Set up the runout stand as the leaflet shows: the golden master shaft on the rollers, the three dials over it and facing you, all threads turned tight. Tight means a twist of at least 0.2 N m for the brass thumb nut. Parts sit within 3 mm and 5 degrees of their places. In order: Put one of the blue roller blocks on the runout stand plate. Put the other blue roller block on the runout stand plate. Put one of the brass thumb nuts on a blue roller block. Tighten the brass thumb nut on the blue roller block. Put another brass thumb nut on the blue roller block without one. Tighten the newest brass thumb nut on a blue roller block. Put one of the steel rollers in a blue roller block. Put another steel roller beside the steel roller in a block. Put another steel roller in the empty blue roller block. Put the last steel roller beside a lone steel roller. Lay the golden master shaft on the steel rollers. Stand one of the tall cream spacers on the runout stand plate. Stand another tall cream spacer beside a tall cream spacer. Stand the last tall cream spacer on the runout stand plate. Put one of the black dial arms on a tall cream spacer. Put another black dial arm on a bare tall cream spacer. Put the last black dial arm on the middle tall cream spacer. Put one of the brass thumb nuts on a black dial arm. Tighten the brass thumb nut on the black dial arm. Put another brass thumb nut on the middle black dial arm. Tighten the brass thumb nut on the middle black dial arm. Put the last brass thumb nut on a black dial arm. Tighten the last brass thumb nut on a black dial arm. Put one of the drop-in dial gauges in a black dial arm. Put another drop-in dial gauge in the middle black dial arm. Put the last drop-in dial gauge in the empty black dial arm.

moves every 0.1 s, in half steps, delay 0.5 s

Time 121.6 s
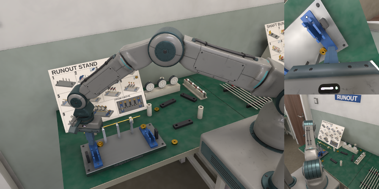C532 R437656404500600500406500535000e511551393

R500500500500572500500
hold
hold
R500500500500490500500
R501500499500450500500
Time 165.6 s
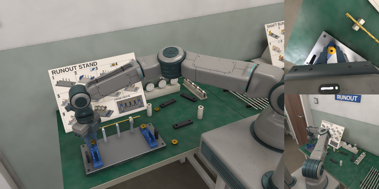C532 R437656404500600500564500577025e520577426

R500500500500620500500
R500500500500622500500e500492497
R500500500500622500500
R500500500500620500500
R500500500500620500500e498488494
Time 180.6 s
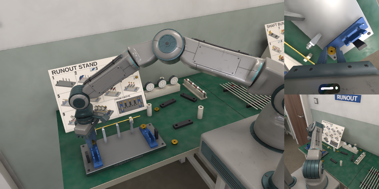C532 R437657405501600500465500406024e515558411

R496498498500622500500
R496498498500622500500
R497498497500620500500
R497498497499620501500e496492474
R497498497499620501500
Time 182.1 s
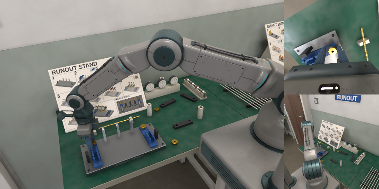C532 R437657404500600500477500597034e511552393

R501500501500380500500
R501500501501380499500
R501498501501378499500e509510532
R501500501500378500500
R501500501500380500500
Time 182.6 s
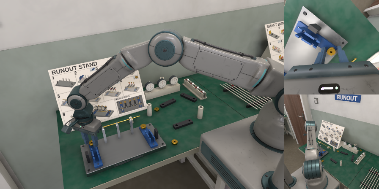C532 R436657404500600500405500532034e512553399

R500500500500380500500
R501500499500380500500
R501502501500380500500
R500500500501378501500e506516524
R500498500501378501500
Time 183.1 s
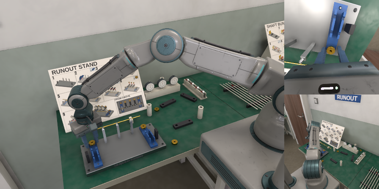C532 R437657405500600500438500421034e514556408

R503500500501380499500
R501500501501380499500
R500500500500378500500
R500500500500378500500e506522522
R501500501500380500500
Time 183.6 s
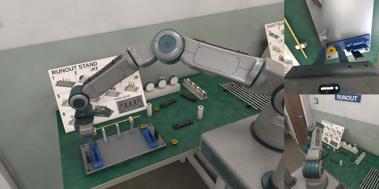C532 R436657404500600500534500406034e515559413

R500500500500380500500
R500500500501378501500
R500500500501378501500
R501502501500388500466
R500500500500430500500
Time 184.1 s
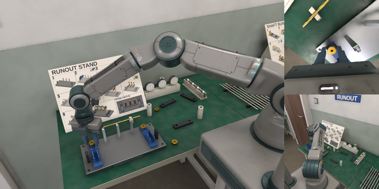C532 R437657404500600500600500490034e517563418

R499500499500474500500
hold
hold
R500500500500500500500
Re501506504
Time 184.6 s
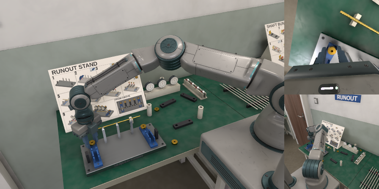C532 R437657405500600500548500588025e518567421

hold
hold
R500500500500550500500
R499500499500600500500
R499500499500620500500
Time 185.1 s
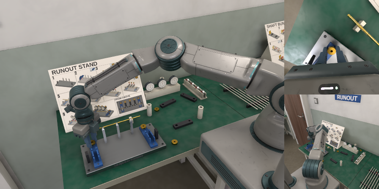C532 R437657405500600500543500590025e518567421

R499500499499622501500e499484490
R499500499499622501500
R499500499500620500500
R499500499500620500500
R499500499500622500500e499486487
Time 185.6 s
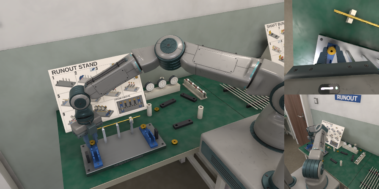C532 R437657405500600500586500551025e517566420

R497500497500622500500
R497500497499622501500
R497500497499620501500
R496500498499620501500
R496498498500622500500
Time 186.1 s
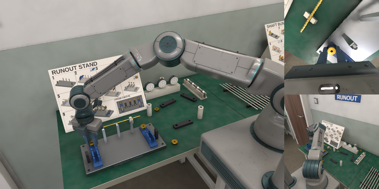C532 R437657405501600500583500445025e516562416

R496498498500622500500e495490480
R496498498500622503500
R496498498500622503500
R496498498499620501500
R496498498499620501500
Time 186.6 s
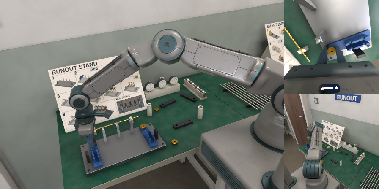C532 R437657405501600500486500401025e515557410

R496498498499622501500
R496498498499622501500
R497498497501620501500
R497498497500620500500e495492470
R497498497499622501500
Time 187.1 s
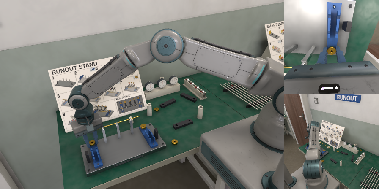C532 R437657405501600500409501459025e514555405

R496498496499622501500
R496498496499622501500
R496498496500612500510
R496498496500570500509
R499500499500526500500
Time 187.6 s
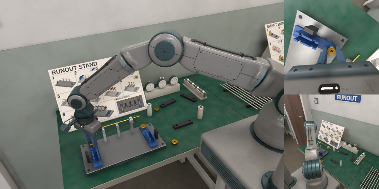C532 R437657405501600500432500573025e512552396

R501500501
R501500501500492500500
R500500500500450500500
R501500501501404501500
R501500501501382501500
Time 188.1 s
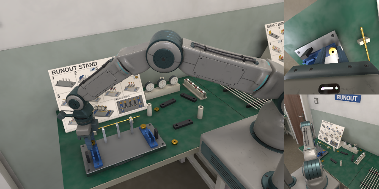C532 R436657404500600500501500600034e510552389

R501498501500380500500
R503500500500380500500
R500500500500380500500
R500500500501378499500
R500500500501378499500
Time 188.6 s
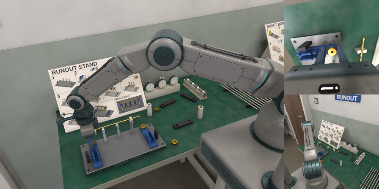C532 R436657404500600500446500584034e511552393

R501500501500380500500
R501498501500380500500
R501500501500380500500
R501500499500380500500
R501500501500378500500
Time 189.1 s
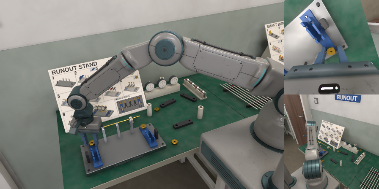C532 R436657404500600500401500488034e512553400

R500500500500378500500e507516529
R500500500501380501500
R501500501501380501500
R501500499501378499500
R500500500501380499500
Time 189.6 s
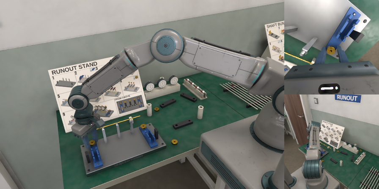C532 R437657404500600500468500405034e514556407

R500502500500380500500e507520523
R501500501500380500500
R501500501500378500500
R500500500500378500500
R500500500501378501500
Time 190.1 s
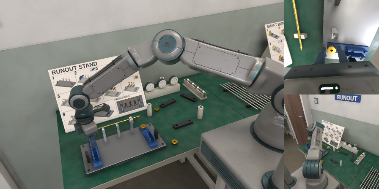C532 R437657404500600500572500430034e515560413

R501500501501380501500e506516519
R503500500500380500500
R500500500500388500466
R500500500500428500500
hold
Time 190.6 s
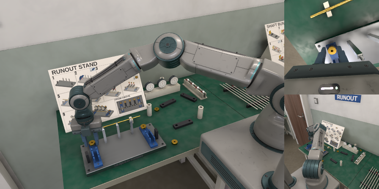C532 R436657404500600500597500524034e517564417

R499500499500496500500
hold
hold
R499500499500550500500
R499500499500600500500e498490491
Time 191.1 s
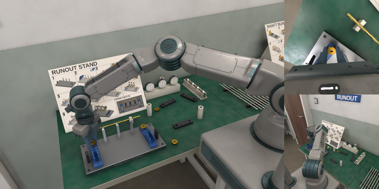C532 R437657405500600500544500590024e518567421

R499500499500620500500
R499500499500622500500
R499500499500624500500
R499500499500624500500
R499500499500622500500e497486484
R499500499500622500500
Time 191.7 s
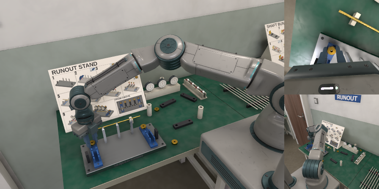C532 R437657405500600500579500561024e517565419

R499500499499624501500
R497500497499624501500
R497500497500622500500
R497500497500622500500e495488480
R497500497500622500500
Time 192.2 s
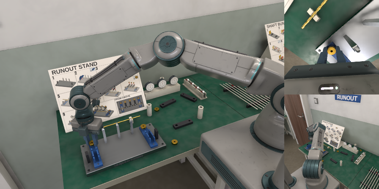C532 R437657405500600500594500466024e516562416

R497498497499622501500
R497498497499622501500
R497498497499622501500
R497498497499622501500
R497498497499618501500
